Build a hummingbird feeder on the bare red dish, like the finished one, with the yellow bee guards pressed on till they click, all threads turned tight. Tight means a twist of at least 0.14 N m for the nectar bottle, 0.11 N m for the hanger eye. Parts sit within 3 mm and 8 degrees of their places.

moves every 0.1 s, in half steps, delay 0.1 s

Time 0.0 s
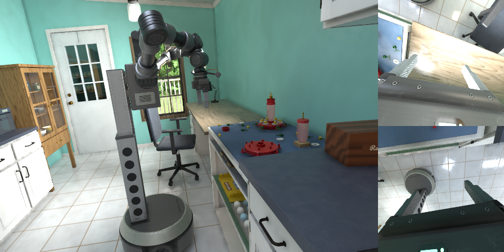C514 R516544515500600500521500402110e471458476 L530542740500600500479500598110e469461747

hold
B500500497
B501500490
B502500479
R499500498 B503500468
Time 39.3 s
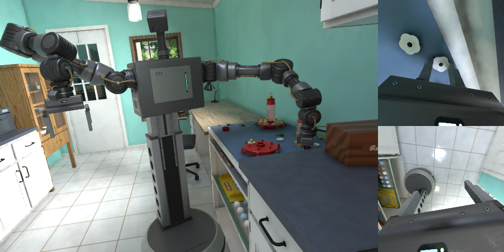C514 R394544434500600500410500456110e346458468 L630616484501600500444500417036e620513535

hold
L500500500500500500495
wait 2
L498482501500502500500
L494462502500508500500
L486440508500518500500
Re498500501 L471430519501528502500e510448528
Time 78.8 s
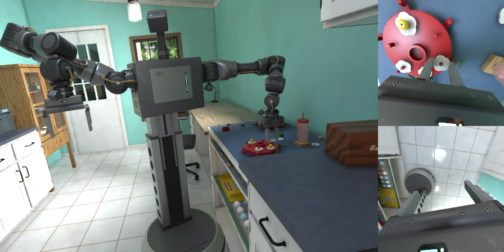C514 R394544434500600500410500456110e346458469 L604602525500600500599500517036e627506575

L500512500
L500512500
L500512500
L500512500
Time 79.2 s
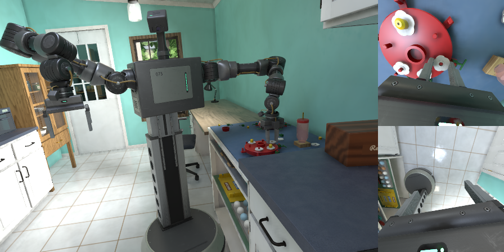C514 R394544434500600500410500456110e346458469 L604604525500600500599500517036e627507574

L500512500
L500510500500500500511
L500506500
hold
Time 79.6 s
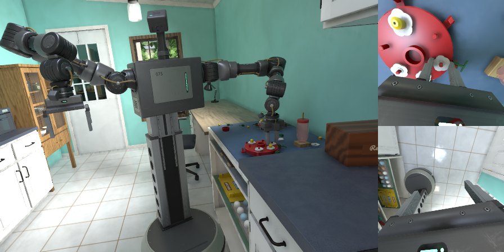C514 R394544434500600500410500456110e346458469 L604607525500600500599500517037e627508573

hold
hold
hold
L501480502500496500500
L505458507500492500482
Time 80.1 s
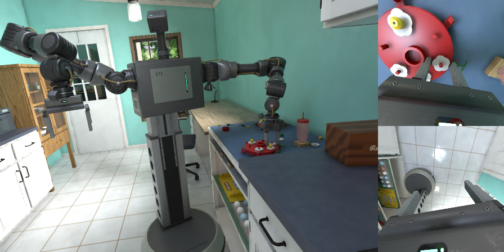C514 R394544434500600500410500456110e346458469 L604607525500600500599500517047e627508573

L522448525500482500500
L544452546500472500500
L560466563500464500500
L568482571500462500500
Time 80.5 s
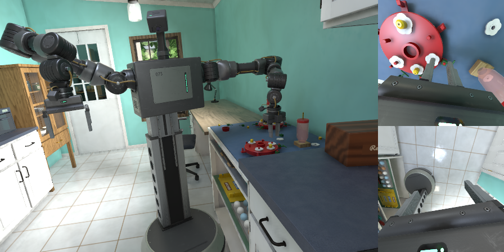C514 R394544434500600500410500456110e346458469 L612596533500600500594500535029e625506588

L575494577500462500500
L581500576500464500500
L589502570500462500500
L596502561500462500500
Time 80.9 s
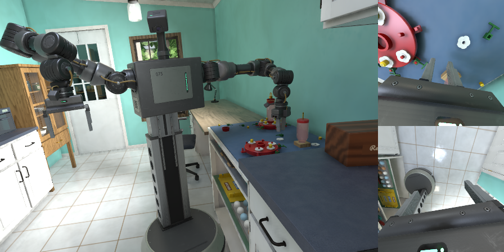C514 R394544434500600500410500456110e346458469 L626595547500600500583501556029e621508602

L603502547502462499500
L610502533502462499500
L615502514501462497500
L615502498501462497500
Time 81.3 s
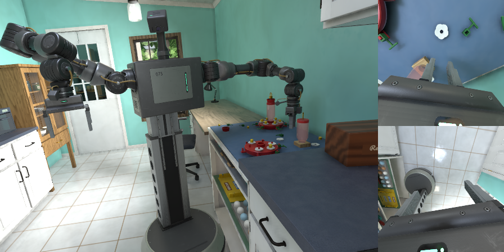C514 R394544434500600500410500456110e346458469 L648596557499600500564501577029e619508607

L614502488501464497500e529490416
Re501496497 L611504480501464497500e529488396
L602512478501464497500
L590518481501466497500
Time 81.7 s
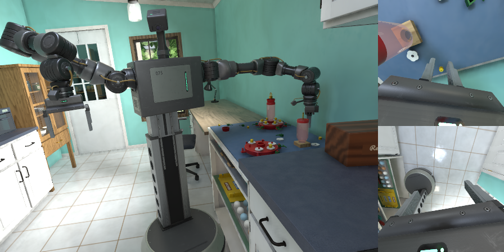C514 R394544434500600500410500456110e346457468 L671597555499600500541501591029e624506591

L568532486499480498500
L549542488499492498500
L527538491
L511528495
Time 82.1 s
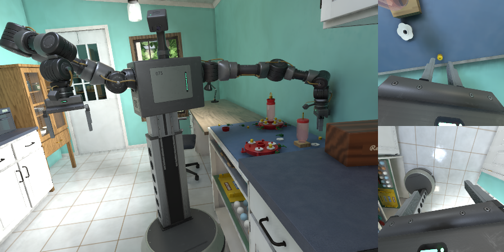C514 R394544434500600500410500456110e346457468 L684603553499600499529501596029e627512569

L502514499
hold
hold
hold
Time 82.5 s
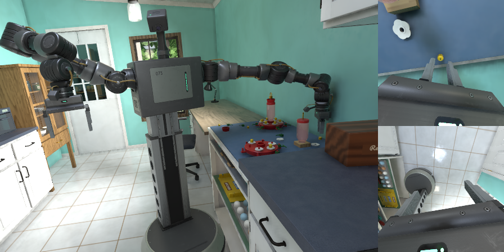C514 R394544434500600500410500456110e346457468 L685606552500600499529501596029e626516564

hold
hold
L499514498
L501528497
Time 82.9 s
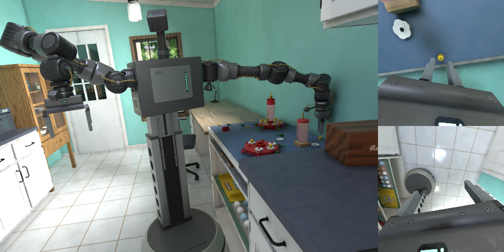C514 R394544434500600500410500456110e346457468 L685606552500600499529501596029e626516564

L501538497e496532480
L501538497e495530485
L500530500e495524489
L501518502e497516493
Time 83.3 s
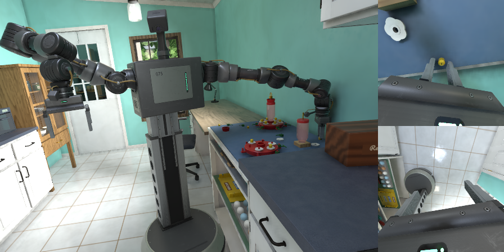C514 R394544434500600500410500456110e346458469 L685614552500600500529500596029e625521561

L500510500e498508496
Le499504498
hold
L500500500502500499470
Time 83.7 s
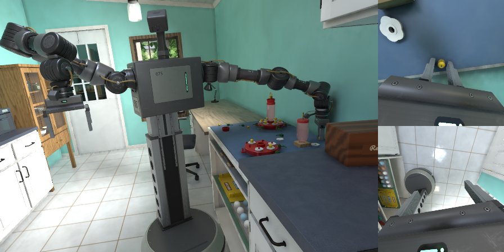C514 R394544434500600500410500456110e346458468 L685615552500600499529501596029e625523560

hold
hold
hold
hold
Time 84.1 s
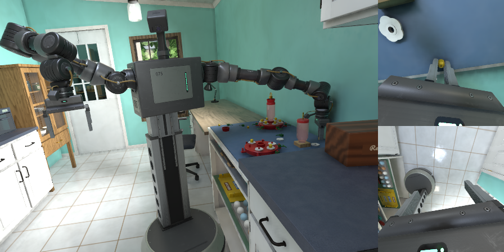C514 R394544434500600500410500456110e346458469 L685615552500600500529500596016e625523560

hold
L500480500500502500500
L497460497500506500500
L488436483498512501500
L477422466501518502500
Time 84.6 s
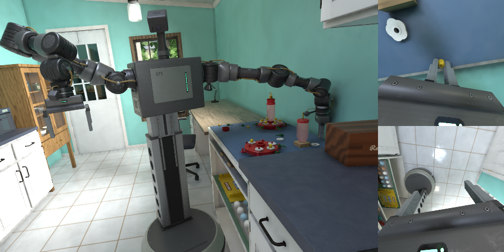C514 R394544434500600500410500456110e346458469 L685610551501600500532500595016e626520562

L465426443501524502500
L454444424501528502500
L449464411500526500500e502464499
L444478411500522500500e499472487
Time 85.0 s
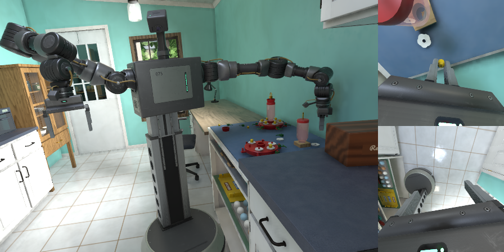C514 R394544434500600500410500456110e346458468 L677597538500600500548500588016e627508567

Re497504499 L438484411500520500500
L432486414499520503500
L427486421499518503500e498488479
L423484422498518501500e497482477
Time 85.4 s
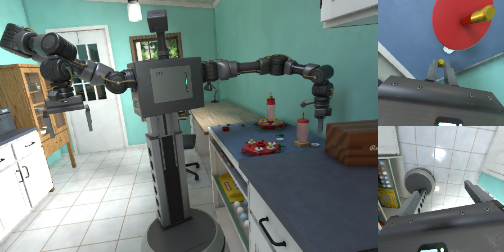C514 R394544434500600500410500456110e346458468 L664593520500600500560500580016e627505564

L418486426500520500500e497486473
L416486432500524500500e497492473
L415486434501524502500e497488467
L411488436501524502500e494476461
